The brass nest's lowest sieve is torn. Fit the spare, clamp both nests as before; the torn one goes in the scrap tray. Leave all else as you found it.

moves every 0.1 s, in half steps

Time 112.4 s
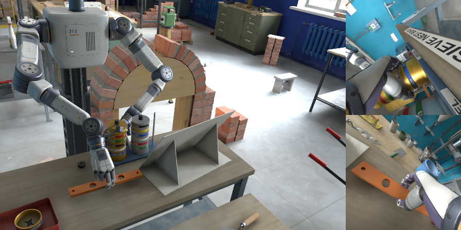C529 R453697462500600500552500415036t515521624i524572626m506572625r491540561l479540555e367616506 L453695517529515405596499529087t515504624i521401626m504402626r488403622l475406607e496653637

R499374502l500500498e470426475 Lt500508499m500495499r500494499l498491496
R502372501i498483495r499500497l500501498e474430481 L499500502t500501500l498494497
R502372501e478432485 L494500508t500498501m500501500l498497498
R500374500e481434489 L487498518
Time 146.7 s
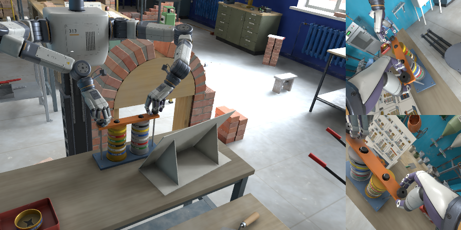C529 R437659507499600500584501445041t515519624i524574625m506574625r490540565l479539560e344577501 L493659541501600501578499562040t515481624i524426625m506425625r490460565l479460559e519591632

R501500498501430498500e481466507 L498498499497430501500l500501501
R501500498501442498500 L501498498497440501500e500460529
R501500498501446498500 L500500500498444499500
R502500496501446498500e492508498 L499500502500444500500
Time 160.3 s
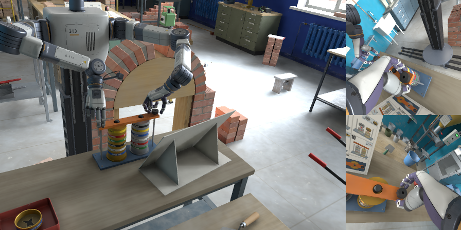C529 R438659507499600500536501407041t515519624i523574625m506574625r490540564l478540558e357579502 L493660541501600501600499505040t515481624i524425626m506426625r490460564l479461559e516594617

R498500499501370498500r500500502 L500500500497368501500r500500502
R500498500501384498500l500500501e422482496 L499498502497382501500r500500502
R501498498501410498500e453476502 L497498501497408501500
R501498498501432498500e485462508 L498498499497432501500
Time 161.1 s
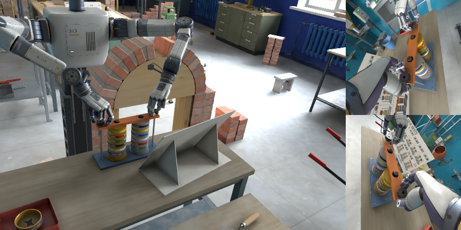C529 R437660507499600500599501488041t515519624i523574625m506574625r490540566l478540559e342570502 L493660541500600500542500591040t515481624i524425626m506426625r490460566l479461560e519583638

R501500498500446500500e469582481 L497500501500448500500e496476500
R498500499500446500500 L498500499500448500500
R498502499501446498500 L500502500500446500500
R500500500501438498500 L501500498500438500500
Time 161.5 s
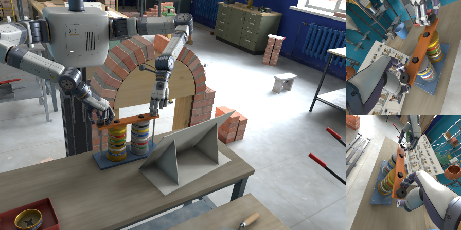C529 R437659507500600500597500526041t515519624i523574625m506574625r490540566l478540559e338584500 L492660541500600500505500600040t515481624i524425626m506426625r490460566l479461560e519580638

R500500500500426500500 L502500501500426500500
R500500500500416500500 L501500498500416500500
R501502498500404500500e565542502 L501500498500404500500e493508444
R501502498500388500500 L499500497500388500500
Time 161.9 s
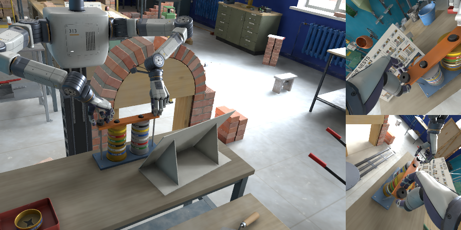C529 R437659507500600500571500571041t515519624i523574625m506574625r490540566l478540559e344595499 L493659542499600500454499589040t515481624i524425626m506426625r490460566l479461560e519582633

R503500499500374500500e616518517 L501500498501374498500e475500389
R502500501500366500500 L501500498501366498500
R502500501499364502500e631500535 L501500498501364498500e459508377
R500502500497366501500 L499502502503364499500
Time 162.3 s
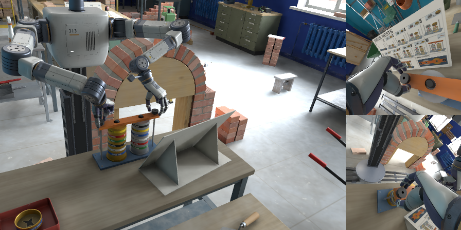C529 R437659507501600501495499600041t515519624i523574625m506574625r490540566l478540559e366599503 L493659541499600499403500526040t515481624i524425626m506426625r490460566l479461560e514583613

R502500501497392501500t500505500i500496500m501496500 L497500501503392499500t500495500i499506499m500504500
R500498500497436501500 L496500503502436501500
R499498497496476503500t500505500i500496500m500495500 L497500501502476501500i500505500m500504500
Rt500505500i500496500m500495500 L499500502502494501500t500496500i500503500m500504500
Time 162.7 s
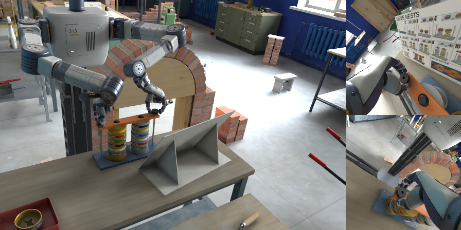C529 R438659507501600501448500585032t515523625i523570625m507570625r490540566l478540559e378598508 L493659541500600499403500476031t515477624i523431625m506430625r490460566l479461560e509587603

R500500500499498502500i500496500m500495500 Lt500496500i500504500m500504500
Rt500499500i500496500m500495500 L500500500t500499500i500504500m500504500
Rt500502499i501500500m500499500 Lt500499500i500499500m500501500
Rt501513497i500496499m500496498r500500499l501500499 Lt501489498i499503499m500504499r500500499l500500499
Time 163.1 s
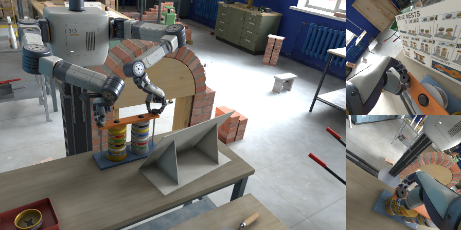C529 R438659507500600501447499585029t515523625i524567625m507567626r490540566l478540559e379598508 L493659541500600500403500476028t515476625i524433625m506432625r490460566l479461560e509587602

Rt502523494i499492498m499492497r500500497l501500497 Lt501479494i499508497m500508496r500500497l501500497
R500500500498508499500t502528491i498488496m499488495e493490497 L500500500500508500500t502474491i499512496m499512495
R500500500498548499500r500500497e464496483 L502500501500546500500t502476492r500500497l501499497e513482528
R499500502500594500500m500487495r500500497l500500498 L502500501500592500500t502476492i498512497m499513496r500500497l501499497
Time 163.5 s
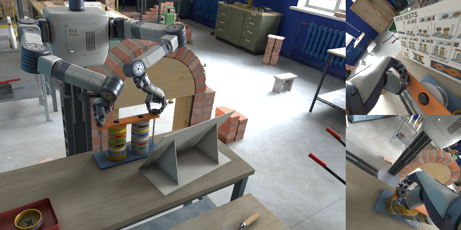C529 R438659507500600499455500589026t515526624i524567625m506567625r490540562l479540556e377597507 L493659541500600500401500485025t516473624i524434624m506433625r490460563l479461557e510586604

R499500502501624498500i498488497l500500498e393506460 L502500501500624500500m500512496e538476593
R500500500501630498500t502523493i499490498m500488496r500500497l500501498 L500500500500632500500t501475492r500500497l500500498
R502500501500632500500t503526491i498489497m499487495r500501497l500501498e370488470 L502500501499634502500e538490622
R502500501501630498500t503526492l500501498 L502500501497630501500r500499497l500500498
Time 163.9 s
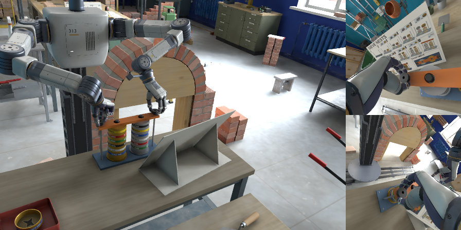C529 R437659507499600499535501594026t514526624i524566625m507567625r490540559l479541554e356598500 L492659541500600501421499562025t516474624i523434625m506433625r490460560l479460554e517582622

R503500499501620498500r500501498l500501498e396468486 L502500501497620501500e517494596
R501500498501606498500t503523493i499490497m500489496l500501498 L502500501498608499500e507480570
R503500499501594498500t503518495i499492498m500491497r500501499 L502500501499596502500r500499498l500499499
R503500499501578498500t503519495 L502500501499580502500
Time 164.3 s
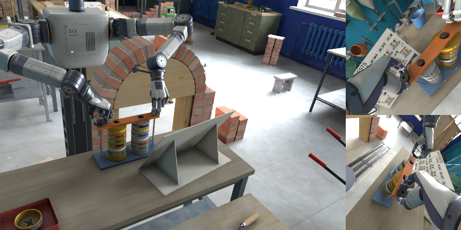C529 R437659507499600500588501548026t515526624i524566625m506567625r490541557l478542551e340590499 L492659542500600501482499598025t516473624i523434625m506433625r490459557l479460552e519579636

R503500499501566498500t502518495r499501499e490430506 L502500501499566502500e498480510
R501500498500560500500t502519495r499501499 L503500499497558501500r499498499l500499499
R501500498500556500500 L503500499497556501500e504520502
R500502500500556500500r500501499e511448510 L503500499499556502500
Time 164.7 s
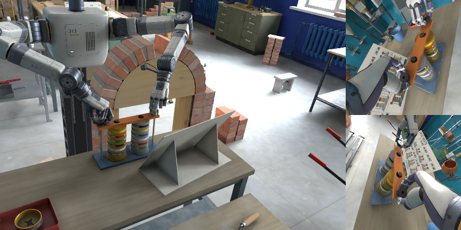C529 R437659507500600500600500509026t515526624i524567625m506567625r490542556l478542551e339577501 L492659542500600500522500598025t516473624i523434625m506433625r490457556l478459551e519578637

R500502500502558501500e499490502 L501500498500558500500
R500502500502560501500e490534493 L501500498500560500500
R501502498500560500500t503520494m500490496e485560489 L501500498500560500500
R501502498498564499500t503522493i499490497m500488496e490574489 L501500498499564502500t499475492
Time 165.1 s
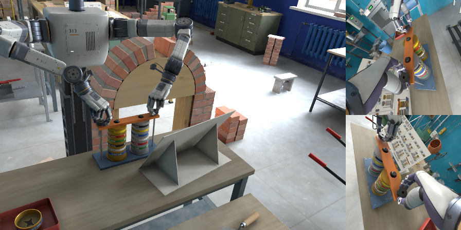C529 R437659507500600501597501476026t514526624i524567625m506568625r490543556l478542551e339579500 L493659542500600500553499585025t516473624i523434625m506433625r490457556l478458551e520585636

R501502498500584500500t504524492i499489497m500487495 L501500498500582500500
R501502498500608500500t504526491i498488496m499487495 L501502498500606500500
R501500498500624500500t504525492 L502502496502624501500e480528402
R501500498500632500500 L502500496501632503500
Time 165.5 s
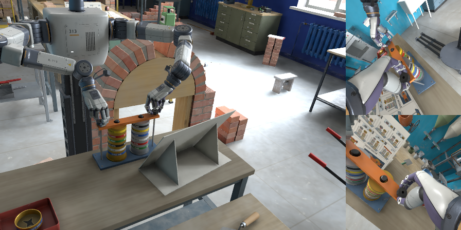C529 R438659507501600501561500420026t515527624i524567625m506567625r490543556l478542551e346589499 L493660542501600500594500533025t516473624i523434625m506433625r490457556l478458551e518593625

R501502498499634502500e618516518 L499500497502634501500e461508380
R499500497501634503500e622518527 L499502497500634500500
R499500497501634503500e614504534 L499500497501634498500
R498502499501634503500e602502537 L499500497503634499500e450498405
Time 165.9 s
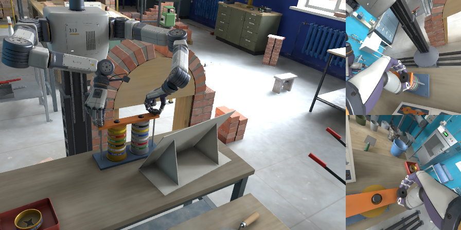C529 R438659507501600501490501401026t514526624i523566625m506567625r490543556l478542551e367591503 L493659542500600499591500459025t516473624i523434625m506433625r490457556l478458551e510593604

R498502499501634503500e594488540 L498500499503632499500
R497500501501630503500e586466543 L498500499503628499500
R497498501501592503500t504520494i499492498m500490496r500501500e555458533 L498498499501592498500
R497494501t505521494 L498494499502546496500t498476492
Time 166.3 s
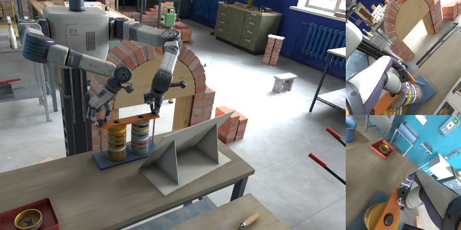C529 R438660507500600500416500446026t514526624i524566625m506567625r490543556l478542551e382587511 L493660541499600500526500404025t517473624i523433625m506433625r490457556l478458551e503592593

Rt505523493i498490498m500488496
R497494501500502500500t506526491i498489497m499487495e501488503 L498494499501502498500
Re499488502
hold
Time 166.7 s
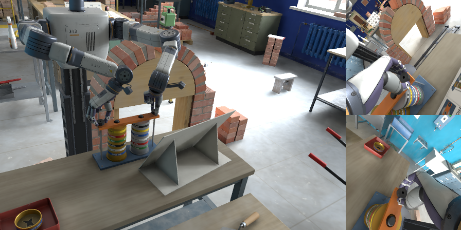C529 R438659507500600500413500450026t514526624i524566625m507567625r490543556l478542551e383585511 L493659541500600500521500402025t516473624i523433625m506433625r490457556l478458551e503591593

hold
R497496501t503515496i499494498m500492497 L497496501t498486496i500507498m500507497
Rt500501500i500499500m500499500 Lt500499500i500501500m500501500
Rt500498500i500502500m500502500 Lt500502500i500498500m500498500
Rt500497500i500504500m500504500 Lt500504500i499496500m500496500
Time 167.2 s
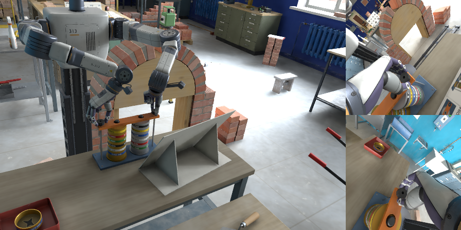C529 R438659507500600500413500450029t513524625i524567625m506568626r490543556l478542551e383584511 L493659541500600500521500402028t517475625i524432626m506431626r490457556l478458551e503591593

R499498502t501492500i500509500m500509500r500499502l500499501 Lt499509500i500491500m500491500r500501502l500501501
Rt501483499i500517500m500515500r500497503l501498503 Lt499518499i500484500m500485500r500502504l500501504
Rt501486500i500514500r500498507l501498506 L500502500t499513500i500488500r501503505l500501503
Rt501493500i500508500r500500505l500500504 Lr500501506l501501505
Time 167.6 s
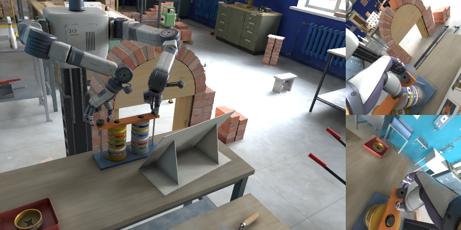C529 R437659507500600500413500450058t514510624i524582625m506582625r490541560l479540554e383584511 L493659541500600500521500402057t516490624i523417626m506417626r490459560l478460554e503591593

Rr500500503l500500502 Lt499501500
Rr500500502l500500502 Lr500500504l500500503
Rt500501500r500500502 Ll500500502
R500502500r500500502 Lr500500502
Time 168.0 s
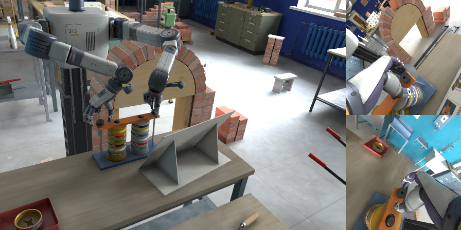C529 R438659507500600500413500450061t515509624i524584625m506584625r490541564l478540558e383584511 L493659541500600500521500402060t515491624i523416625m506415626r490460565l478460558e503591592

Rr500500502l500500501 L500502500
Ll501500501
R500494500r500499501l501500501 L500494500
R500476500 L500476500
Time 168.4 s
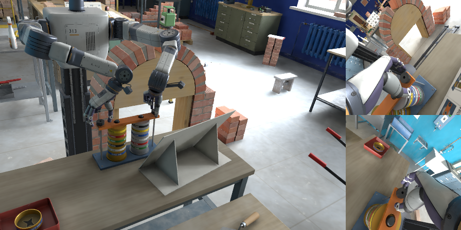C529 R438659507500600500413500450060t515509624i524584625m506584625r490541566l478540559e383585511 L493659541500600500521500402060t515491624i523416625m506415626r490459566l479460559e503591593

R498456499e493468501 L502456501l500501501
R492438498l500499501e489442504 L505438504e502464510
R476430495e474434499 L516430518e508444521
R450430490e449428491 L533430542e522440543
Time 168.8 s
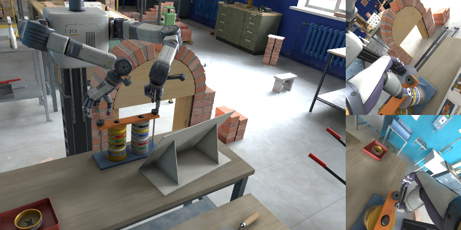C529 R437651506500600500413500450060t515509624i524584625m506584625r490540566l479539560e381576512 L493651542500600500521500402060t515491624i523416625m506415626r490459566l479461560e504585594

R423436481e426424487 L550438563e534450565
R406444478e417414494 L560446575e537456577
R410454480e418426497 L559454572e528456571
R430466485 L546464557e520468556
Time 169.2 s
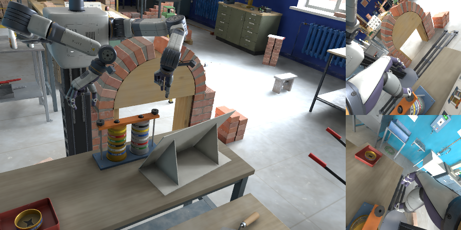C529 R420638503500600500413500450060t515509624i524584625m506584625r490540566l479539560e366561510 L504638555500600500521500402060t515491624i523416625m506415625r490459566l479461560e510575608

R454478489 L529478536e512482536
R479490492
hold
hold
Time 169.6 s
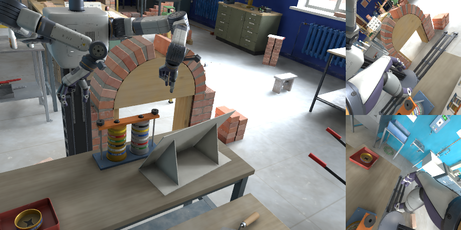C529 R414635501500600500413500450060t515509624i524584625m506584625r490540566l479539560e360558510 L508635560500600500521500402060t515491624i523416625m506415625r490459566l479461560e511573612

L502500501
hold
hold
hold
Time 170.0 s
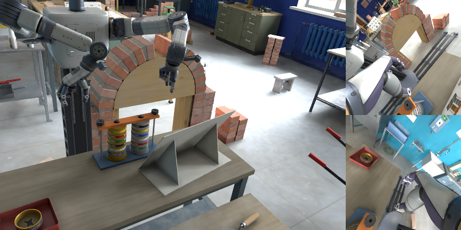C529 R415635501500600500413500450060t515509624i524584625m506584625r490540566l479539560e361558510 L508635560500600500521500402060t515491624i523416625m506415625r490459566l479461560e511573612

L500500500
hold
hold
hold
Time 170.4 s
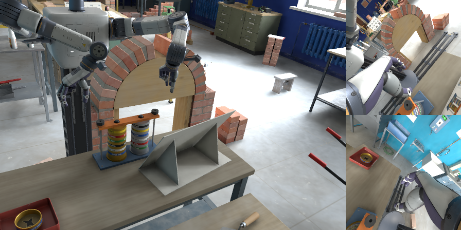C529 R415635501500600500413500450060t515509624i524584625m506584625r490540566l479539560e361558510 L508635560500600500521500402060t515491624i523416625m506415625r490459566l479461560e511573613

hold
hold
hold
hold
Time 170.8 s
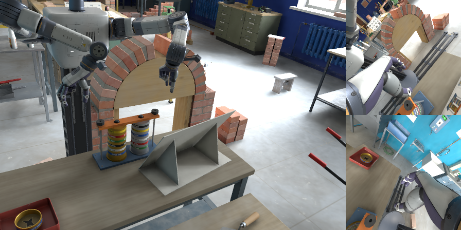C529 R415635501500600500413500450060t515509624i524584625m506584625r490540566l479539560e361558510 L508635560500600500521500402060t515491624i523416625m506415625r490459566l479461560e511573613

hold
hold
hold
hold
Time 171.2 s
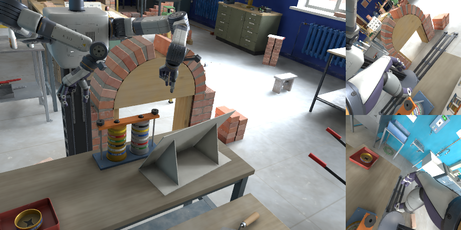C529 R415635501500600500413500450060t515509624i524584625m506584625r490540566l479539560e361558510 L508635560500600500521500402060t515491624i523416625m506415625r490459566l479461560e511573613

done
